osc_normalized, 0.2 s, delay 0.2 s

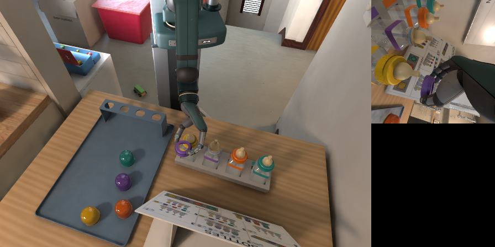R 628 -57 186, 55 -56 -63, 76 64 9, 46, tips 15 14 124, 21 77 125, 4 74 125. Base. Camera 1001 -118 812, -59 10 -80, 14 99 2

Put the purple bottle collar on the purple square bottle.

[-0.044, 0.243, 0.054, 0.007, 0.005, 0.109, 0.35, 0.000, 0.000, 0.000, 0.000, 0.000, 0.000, 0.000, 0.000, 0.000, 0.000, 0.000, 0.000]
